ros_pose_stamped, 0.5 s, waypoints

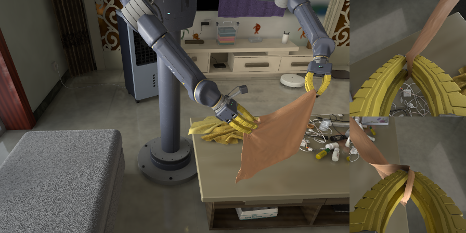R 817 -174 893, 58 58 -57, 70 -71 0, 0. L 816 244 890, 38 -55 -74, -82 -57 0, 0. Camera 1270 -849 1455, -68 48 -56, 58 82 -1
right_pose: {position: {x: 0.8166, y: -0.1740, z: 0.8929}, orientation: {x: -0.820, y: -0.337, z: -0.427, w: 0.176}}
right_gripper: {position: 0.0000}
left_pose: {position: {x: 0.8158, y: 0.2439, z: 0.8903}, orientation: {x: 0.827, y: -0.432, z: 0.319, w: 0.168}}
left_gripper: {position: 0.0000}

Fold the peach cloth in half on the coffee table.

right_pose: {position: {x: 0.8166, y: -0.1740, z: 0.8928}, orientation: {x: -0.820, y: -0.337, z: -0.427, w: 0.176}}
left_pose: {position: {x: 0.8156, y: 0.2439, z: 0.8902}, orientation: {x: 0.827, y: -0.432, z: 0.319, w: 0.168}}
